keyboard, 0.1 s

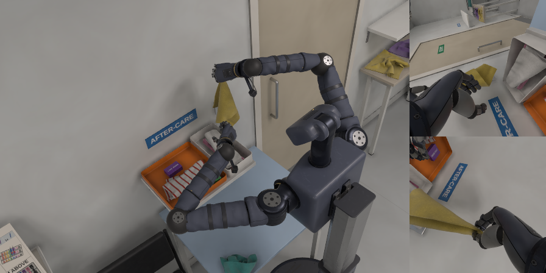R -51 994 1339, -12 52 84, -98 7 -19, 0, tips 16 42 123, 21 57 125, 4 55 125, -13 52 121, -27 54 110. L -89 1186 1164, -58 45 68, -76 0 -65, 36, tips 15 -21 125, 21 -72 125, 4 -73 125, -13 -73 122, -27 -75 109. Base. Camera 1763, -9 71 70, 99 13 0

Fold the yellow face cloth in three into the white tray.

R> a1 w2 i2 q1 L> d5 w4 j1 x1
